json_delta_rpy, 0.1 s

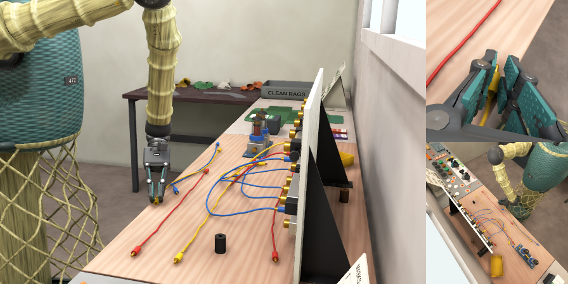R 513 -53 30, 28 -64 -71, -92 -40 0, 13. Camera 1089 -1113 527, -34 90 -27, 94 35 0

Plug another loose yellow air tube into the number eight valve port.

{"arm": {"grip": 0.00}}
